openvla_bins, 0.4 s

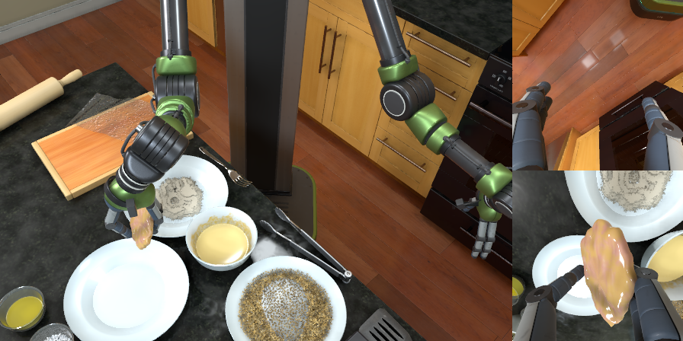R -233 119 948, -1 67 74, 96 -19 19, 19, tips 0 -25 146, 12 13 146, -12 9 146. L 579 158 1252, -1 66 75, 7 -75 66, 126, tips 0 75 145, 12 -74 147, -12 -74 147. Camera 1809, 1 -67 -75

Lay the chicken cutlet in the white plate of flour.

141 98 173 129 105 102 34 128 128 128 128 128 128 128 128 128 128 128 128 128 128 128 255 128 128 128 128 128 128 128 128 128
